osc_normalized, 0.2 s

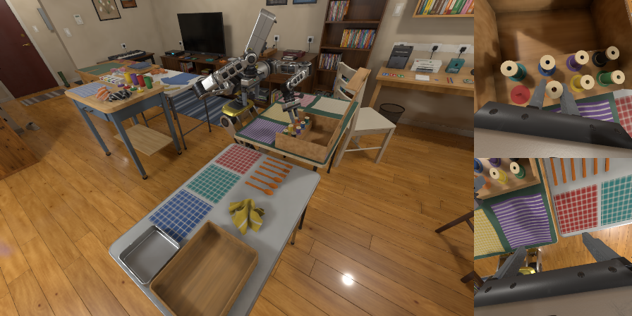R 282 -336 282, 0 0 -100, 5 -100 0, 110. L 460 -114 99, 48 -16 -86, -32 -95 0, 27. Base. Camera 899 -1179 728, -52 57 -63, 78 63 -7

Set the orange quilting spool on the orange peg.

[0.000, 0.000, 0.000, 0.000, 0.000, 0.000, -1.00, -0.001, 0.000, -0.033, 0.000, 0.000, 0.000, 1.00, 0.000, 0.000, 0.000]
